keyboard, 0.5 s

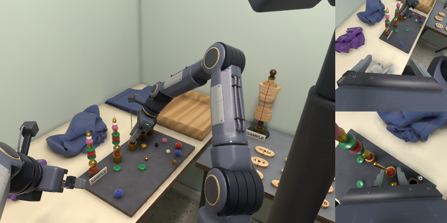R -120 632 873, -51 86 -6, -11 0 99, 32. L -244 461 452, 9 76 65, 99 0 -14, 110. Camera 1489, 2 51 86, 100 -3 0

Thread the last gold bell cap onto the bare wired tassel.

R> d49 r6 w6 l1 z9 L> s1
